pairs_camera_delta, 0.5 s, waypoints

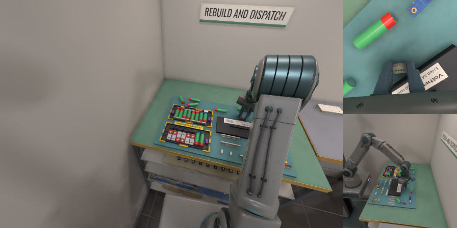R 384 14 763, 0 70 71, 65 54 -53, 21. Base. Camera 585, 0 -70 -72

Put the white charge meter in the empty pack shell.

position x=+0 y=-7 z=-7 grip=-6
